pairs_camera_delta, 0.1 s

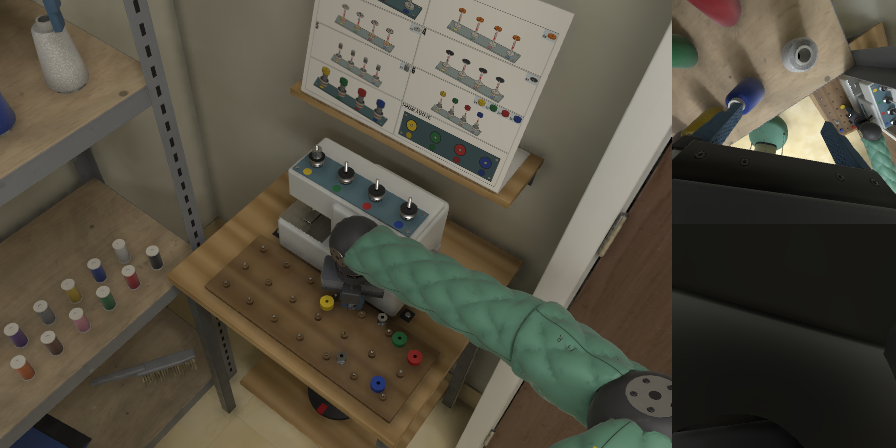R 31 146 1147, -1 55 83, 99 14 -8, 16. L -422 -261 785, -2 63 78, 100 -4 6, 110. Camera 1715, 2 -63 -78

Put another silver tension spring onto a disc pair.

R: position x=-1 y=-13 z=-16 grip=-7 | L: position x=+0 y=+0 z=+0 rotation rx=+0.1 ry=+0.0 rz=+0.0
